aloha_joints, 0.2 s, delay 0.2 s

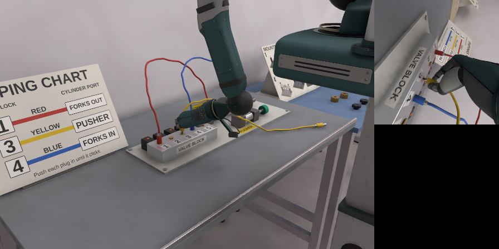R joints -15 80 122 -87 -68, 492 91 937, 75 -38 -54, 45 89 1, 3, tips 17 34 124, 16 58 126, 6 45 62. Torso joints 900. Base. Camera -224 851 1403, 62 -67 -41, -74 -68 1
[-0.266, 1.398, 2.129, -1.512, -1.193, 0.03, 0.017, 0.034, 0.124, 0.016, 0.058, 0.126, 0.006, 0.045, 0.062, 0.900, 0.000, 0.000, 0.000]

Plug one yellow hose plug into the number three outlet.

[-0.265, 1.419, 2.110, -1.513, -1.194, 0.00, 0.019, 0.061, 0.112, 0.021, 0.030, 0.113, 0.006, 0.045, 0.062, 0.900, 0.000, 0.000, 0.000]
